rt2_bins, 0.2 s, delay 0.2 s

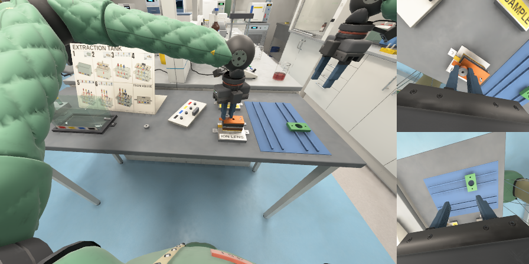R 630 -394 201, 0 0 -100, -100 0 0, 60. L 560 -78 84, 0 0 -100, 35 -94 1, 20. Base. Camera 143 1 390, 72 5 -69, 7 -100 0

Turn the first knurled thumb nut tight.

0 128 128 128 128 128 128 117 128 128 128 128 128 42 223 128 128 128
